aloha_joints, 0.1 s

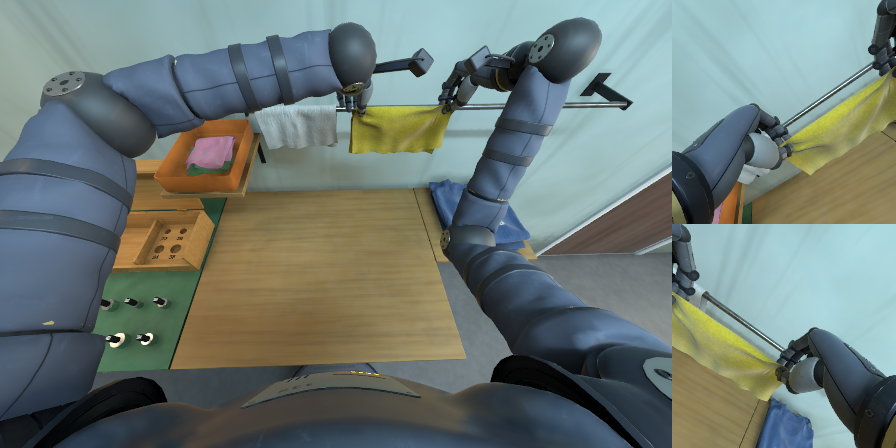R joints 52 8 11 104 -163 103 172, 631 -283 1328, 30 11 -95, 95 9 31, 0, tips 16 43 122, 20 58 125, 4 58 125, -13 54 122, -28 56 109. L joints 100 9 -87 87 47 -75 78, 632 -86 1326, 30 -12 -95, -95 10 -31, 0, tips 17 -42 123, 21 -58 125, 4 -56 125, -13 -53 122, -28 -54 109. Torso joints 893. Base. Head -3 54. Camera 124 -4 1594, 58 -3 -81, -5 -100 0
[1.737, 0.165, -1.521, 1.519, 0.824, -1.304, 1.369, 0.00, 0.017, -0.042, 0.123, 0.021, -0.058, 0.125, 0.004, -0.056, 0.125, -0.013, -0.053, 0.122, -0.028, -0.054, 0.109, 0.901, 0.144, 0.200, 1.811, -2.844, 1.804, 3.008, 0.00, 0.016, 0.043, 0.122, 0.020, 0.058, 0.125, 0.004, 0.058, 0.125, -0.013, 0.054, 0.122, -0.028, 0.056, 0.109, 0.893, 0.000, 0.000, 0.000, -0.049, 0.951]

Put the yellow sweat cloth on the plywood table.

[1.691, 0.173, -1.565, 1.575, 0.773, -1.301, 1.438, 0.00, 0.017, -0.048, 0.120, 0.021, -0.053, 0.123, 0.004, -0.054, 0.123, -0.013, -0.053, 0.122, -0.028, -0.055, 0.109, 0.792, 0.143, 0.214, 1.868, -2.827, 1.765, 3.002, 0.00, 0.016, 0.048, 0.120, 0.020, 0.052, 0.123, 0.004, 0.056, 0.124, -0.013, 0.054, 0.122, -0.028, 0.056, 0.109, 0.892, 0.000, 0.000, 0.000, -0.048, 0.951]
